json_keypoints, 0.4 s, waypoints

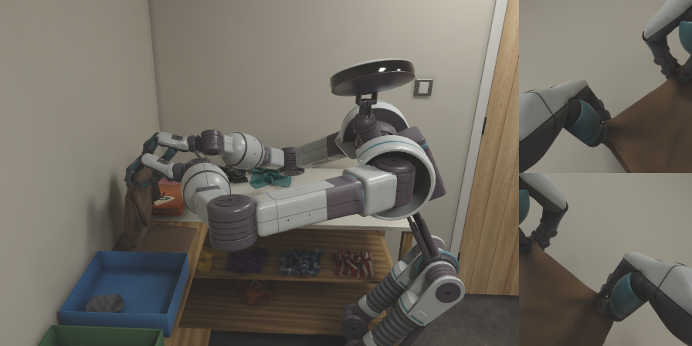R 906 -178 1128, 77 2 -64, 63 16 76, 2, tips 24 38 153, 30 60 154, 5 62 156. L 896 18 1124, 77 2 -64, -64 8 -76, 0, tips 21 -41 153, 31 -61 154, 6 -60 154. Base. Camera 319 1459 1815, 9 -91 -41, -100 -10 0
{"right": {"points": [814.4, -180.2, 1205.3, 899.2, -179.9, 1119.8, 913.3, -176.4, 1136.6], "thumb": [23.5, 38.1, 152.9], "index": [30.4, 59.7, 154.0], "middle": [5.4, 61.7, 155.5]}, "left": {"points": [804.1, 15.8, 1201.1, 889.5, 18.4, 1116.3, 902.3, 16.9, 1131.5], "thumb": [21.1, -40.8, 153.0], "index": [31.0, -61.1, 154.4], "middle": [6.1, -60.0, 154.3]}, "base": [0.0, 0.0, 0.000]}

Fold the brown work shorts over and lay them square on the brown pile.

{"right": {"points": [814.4, -179.6, 1205.6, 900.1, -179.3, 1121.0, 912.9, -176.1, 1136.4], "thumb": [24.8, 71.0, 140.8], "index": [27.9, 38.7, 143.9], "middle": [6.9, 49.2, 148.5]}, "left": {"points": [803.7, 16.3, 1201.6, 889.2, 18.9, 1116.9, 902.1, 17.4, 1132.2], "thumb": [25.6, -74.0, 139.9], "index": [28.5, -40.0, 144.6], "middle": [6.7, -50.1, 148.8]}, "base": [0.1, 0.0, 0.000]}
